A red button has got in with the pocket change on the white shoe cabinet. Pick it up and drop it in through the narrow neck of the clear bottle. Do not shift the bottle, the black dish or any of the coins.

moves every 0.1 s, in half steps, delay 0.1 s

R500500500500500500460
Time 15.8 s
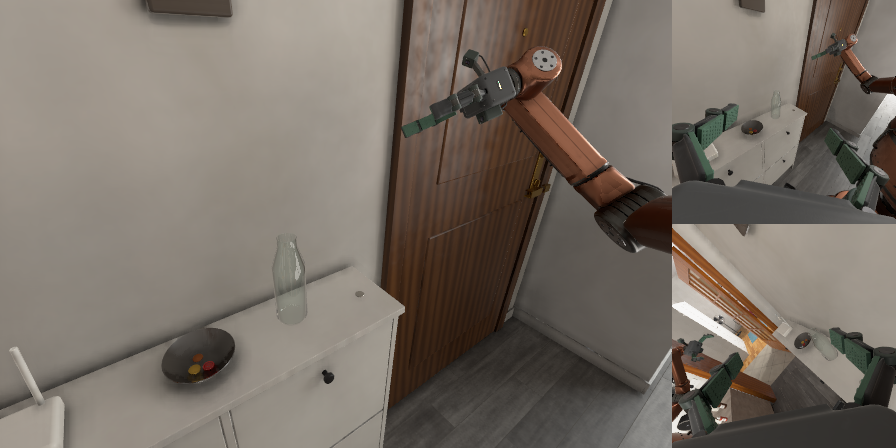C527 R539527414410533472487541590138e646568394 L458532259519526595596517476138e506564152

R495502497500500500460
R486506491500500500460
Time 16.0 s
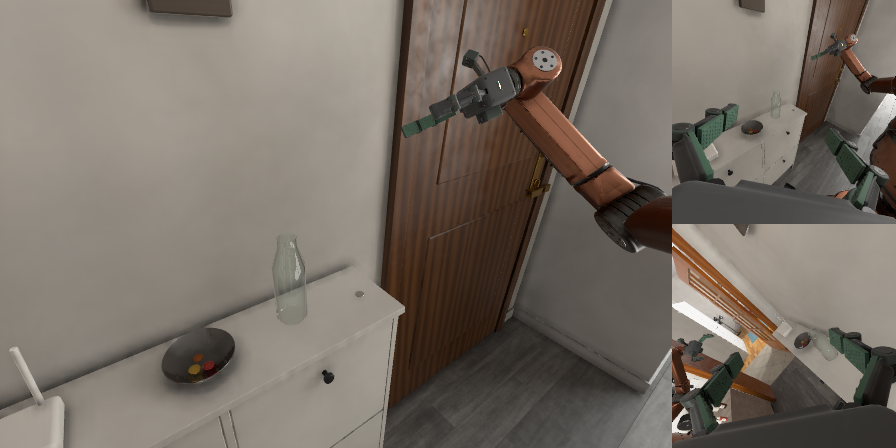C527 R539527414410533472487541590130e646568394 L458532259519526595596517476138e506564152

R467516482500500500460
R445528471500500500460
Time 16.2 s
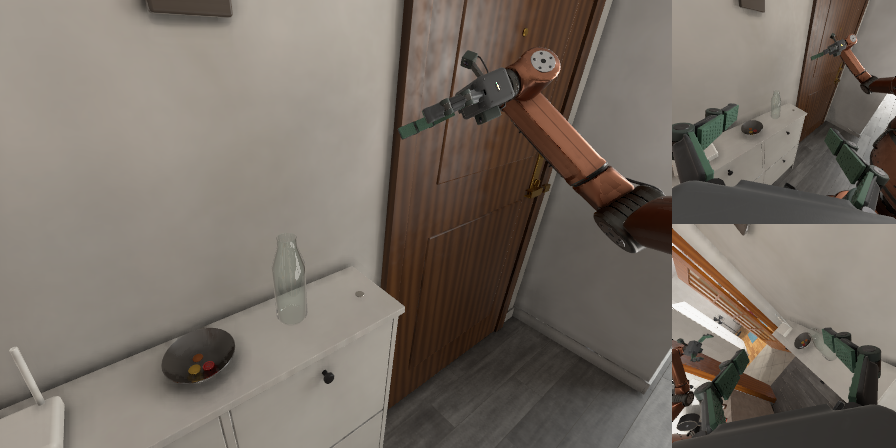C527 R537528413410533472487541590113e646568394 L458532260519526595596517476138e506564153

R423540459500500500460
R407550451500500500460
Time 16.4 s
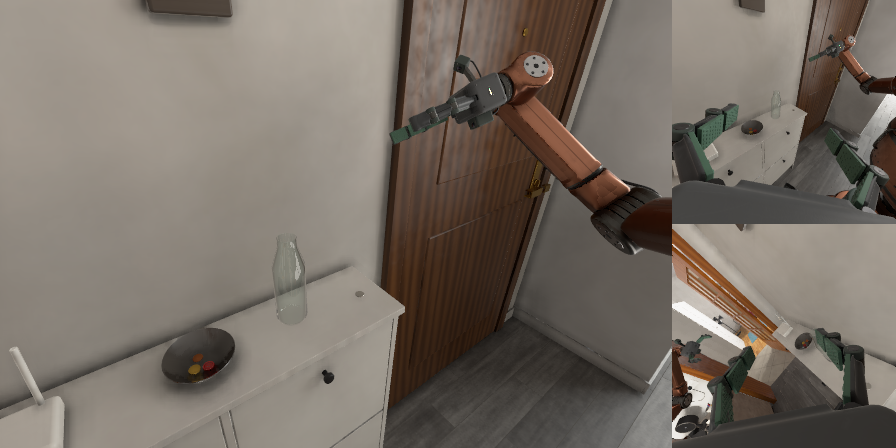C527 R531531410410533472487541590095e644570394 L458532259519526595596517476138e506564152

R398556445500500500460
R394558444500500500460
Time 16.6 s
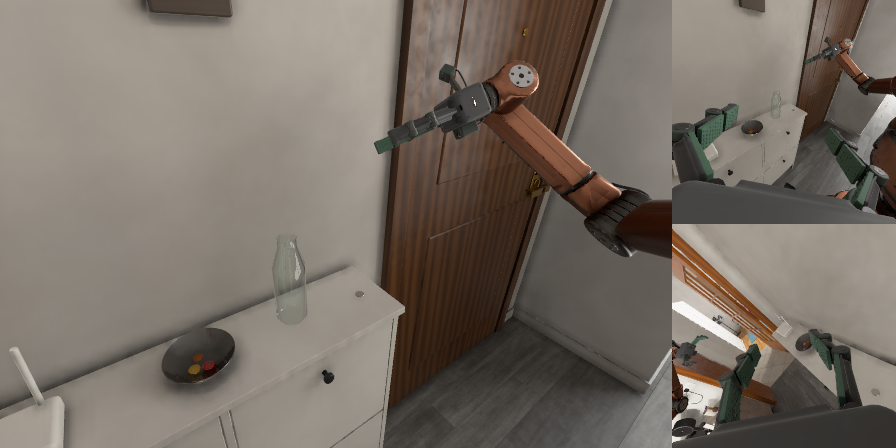C527 R522536405410533472487541590076e641571394 L458532259519526595596517476138e506564152

R393560446500500502460
R395562447500500502462
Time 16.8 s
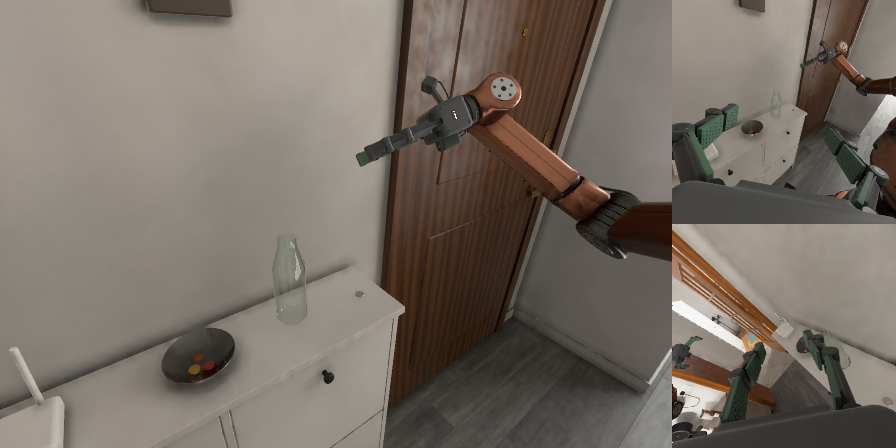C527 R513541401410533472487541590058e637573395 L458532259519526595596517476138e506564152

R395564447503502495500
R395566447508506485500
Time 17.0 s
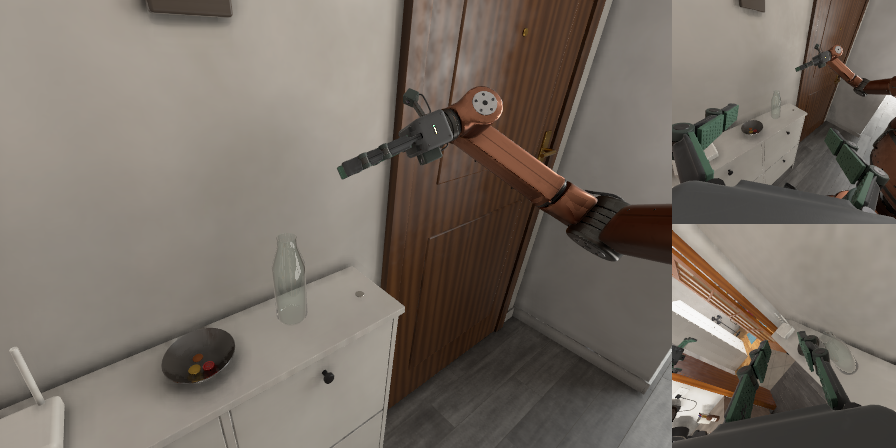C527 R504547396410533472487541590040e633574396 L458532259519526595596517476138e506564152

R397568449511510478500
R399570450512510474500e431432539
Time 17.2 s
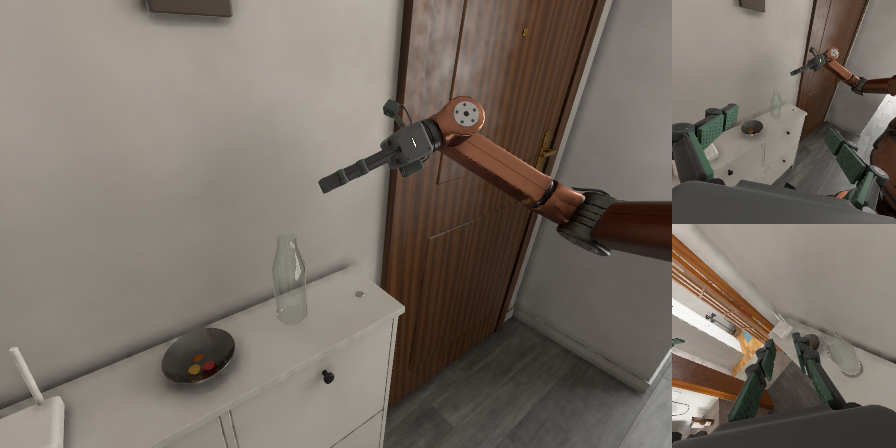C527 R492554391412542476493538592029e628569399 L458532259519526595596517476138e506564152

R398572451513510472500e415426538
R400574454513510470500e402430532
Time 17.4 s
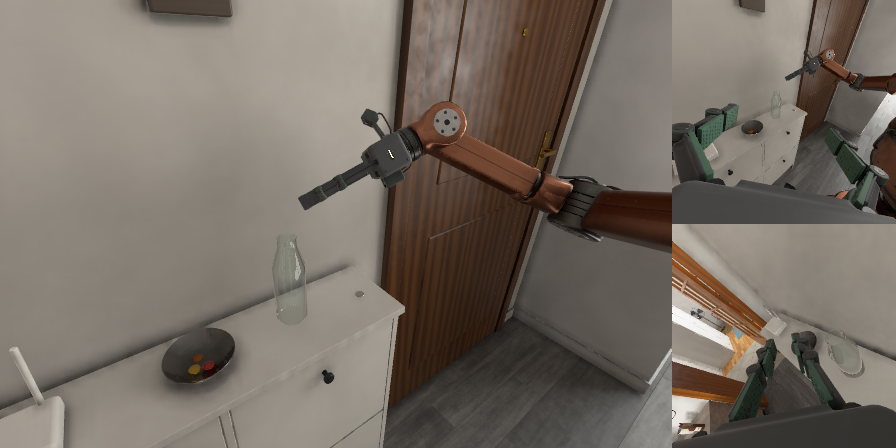C527 R486559387415548479497536593029e621564402 L458532259518526595596517477138e506564152

R401576458515512471500e390438523
R405578459515512471500e378460510
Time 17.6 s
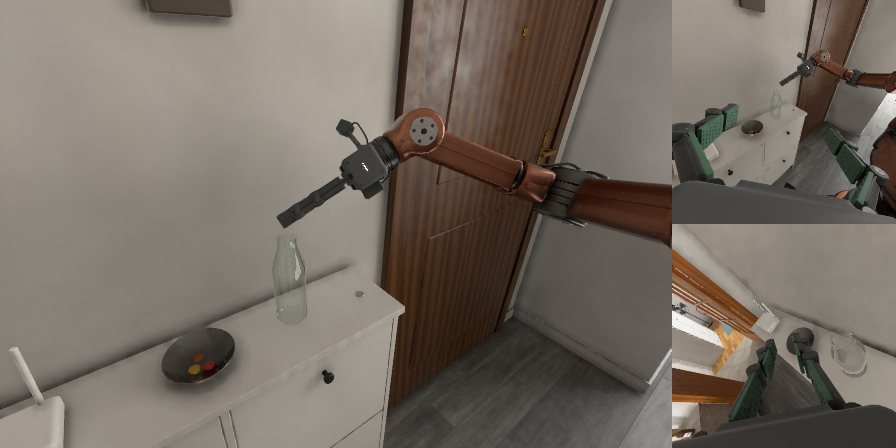C527 R477566384419556483503532595029e612558405 L458532260519526595596517476138e506564152

R407582460515512471500
R407584460513512470500
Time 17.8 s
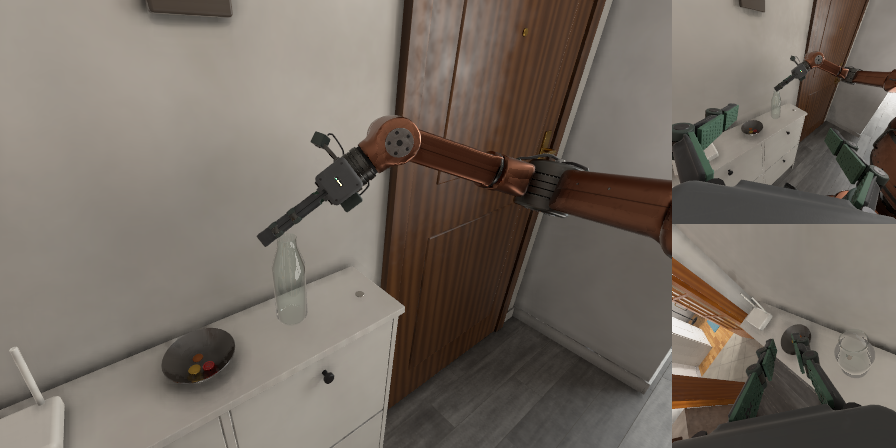C527 R469573380423563489509528596029e601556405 L458532259519526595596517476138e506564152

R408588462513512470500
R412590463513512472500
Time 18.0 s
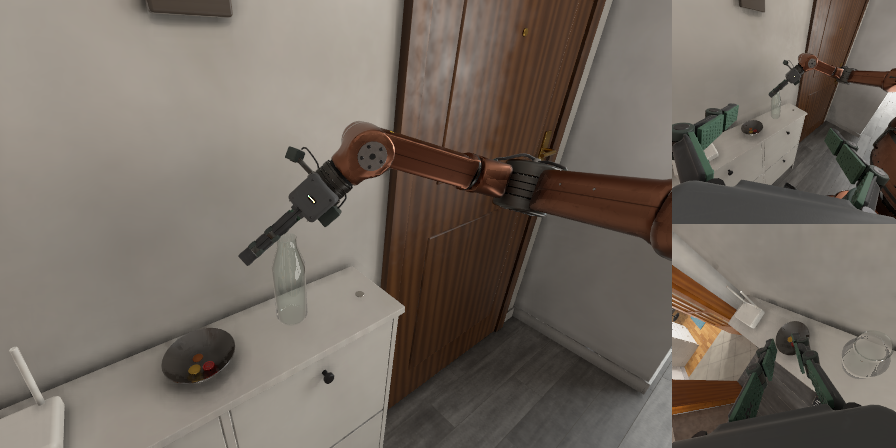C527 R461580377429570493514523596029e589557403 L458532260519526595596517476138e506564152

R416596466515512471500
R419600467515510471500
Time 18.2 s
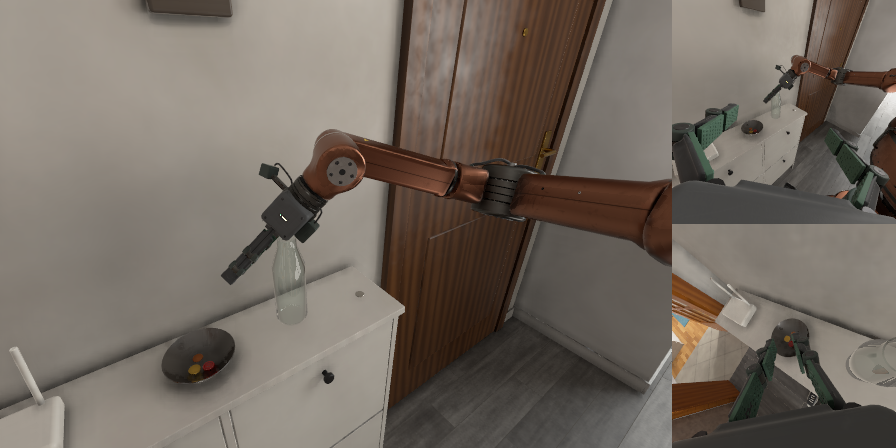C527 R453588374435576498519518596029e577559399 L457532259519526595596517476138e506564152

R425604470515510471500
R432610474515512471500
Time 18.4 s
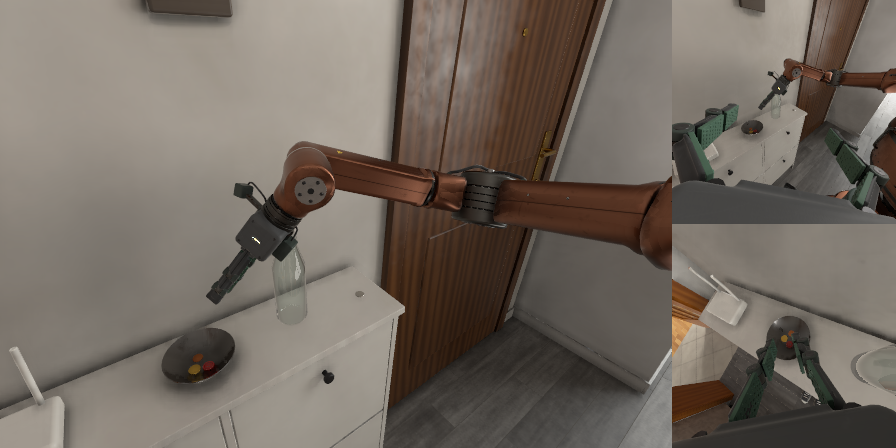C527 R446597372442581503523513597029e566560394 L458532259518526595596517477138e506564152

R443612478513512472500
R455610481512510474500
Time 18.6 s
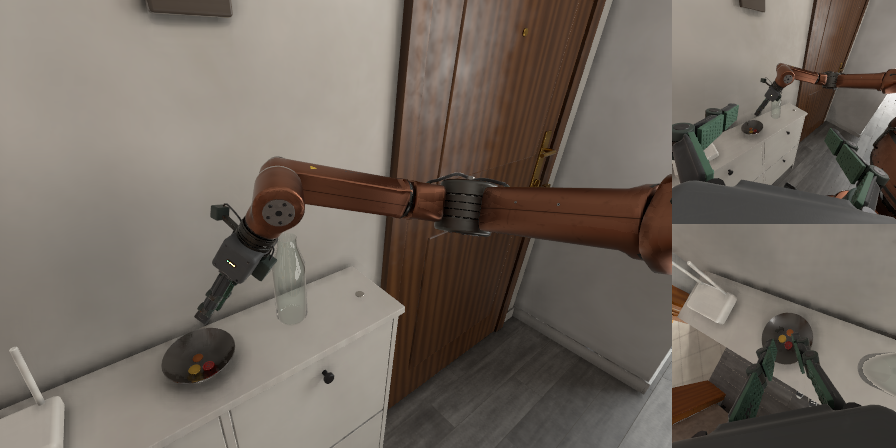C527 R441607370450586508527507596029e557562388 L457532259518526595596517477138e506564152

R470600487511508480500
R481586492
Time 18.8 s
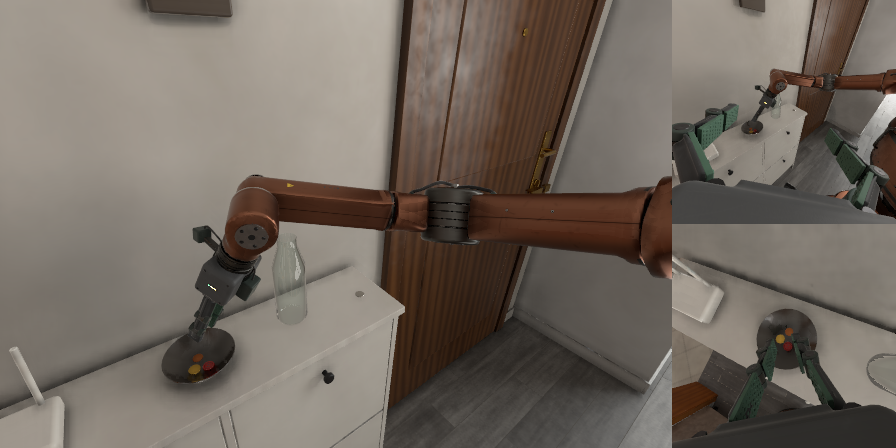C527 R437616368456589512530502595029e551564383 L457532259519526595596517477138e506564152

R490564498
R498546500
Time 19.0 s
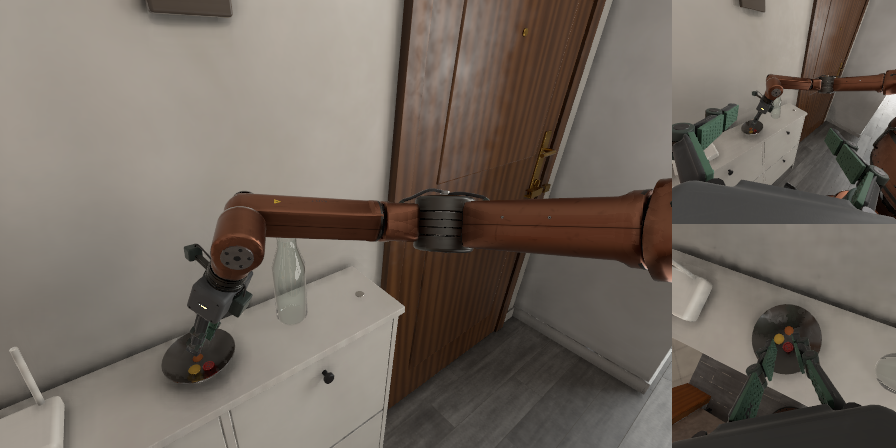C527 R436623368458590514531500595029e549565380 L457532259519526595596517477138e506564152

R500526500
hold
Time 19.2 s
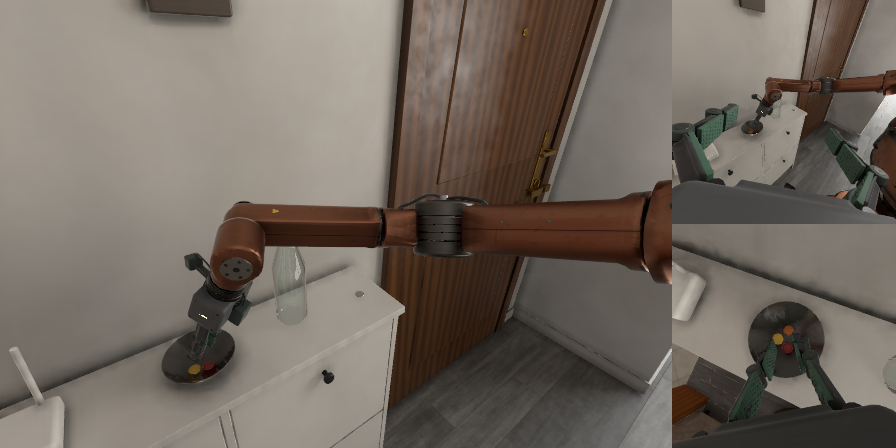C527 R436625368458590514531500595029e549567380 L458532259519526595596517476138e506564152

hold
hold
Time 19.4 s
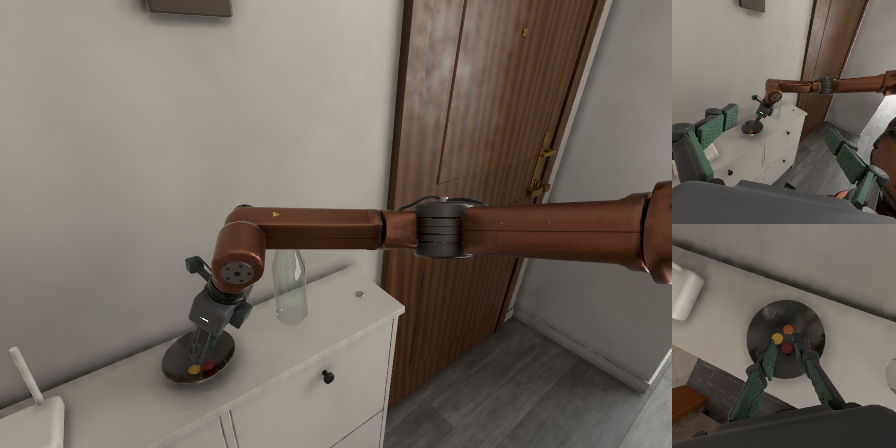C527 R436626368458590514531500595029e549567380 L457532259519526595596517476138e506564152

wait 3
R500502500
R500506500
